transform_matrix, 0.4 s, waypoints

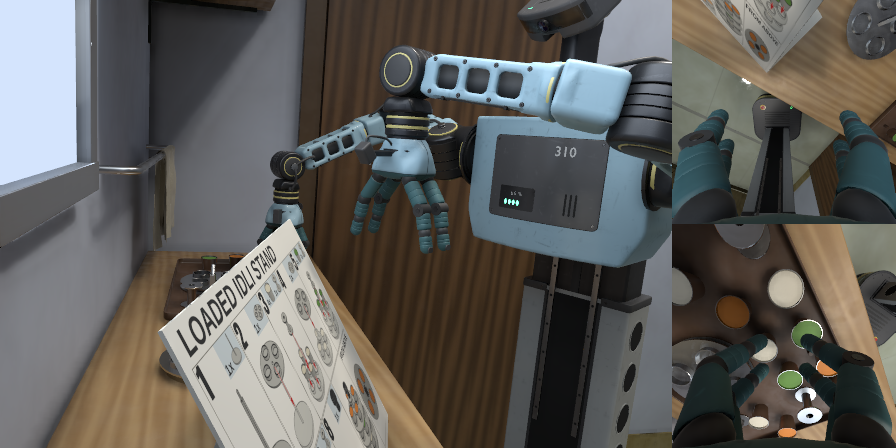R 214 -577 73, 1 1 -100, -49 87 0, 33, tips 19 -25 131, 19 25 131, -19 25 131, -19 -25 131. L 408 -58 246, 0 0 -100, 0 -100 0, 112, tips 19 66 131, 19 -66 131, -19 -66 131, -19 66 131. Base. Camera 1002 455 386, -67 -72 -17, -74 67 7
right matrix: -0.869 -0.494 0.008 0.214 -0.494 0.869 0.008 -0.577 -0.011 0.003 -1.000 0.073; gripper: 0.033; thumb: 0.019 -0.025 0.131; index: 0.019 0.025 0.131; middle: -0.019 0.025 0.131; ring: -0.019 -0.025 0.131
left matrix: 1.000 0.000 -0.003 0.408 0.000 -1.000 0.001 -0.058 -0.003 -0.001 -1.000 0.246; gripper: 0.112; thumb: 0.019 0.066 0.131; index: 0.019 -0.066 0.131; middle: -0.019 -0.066 0.131; ring: -0.019 0.066 0.131
base: 0.000 0.000 0.000

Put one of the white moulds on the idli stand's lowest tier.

right matrix: -0.853 -0.522 0.001 0.155 -0.522 0.853 0.006 -0.609 -0.004 0.004 -1.000 0.064; thumb: 0.019 -0.024 0.131; index: 0.019 0.024 0.131
left matrix: 1.000 0.000 -0.002 0.408 0.000 -1.000 0.001 -0.058 -0.002 -0.001 -1.000 0.246
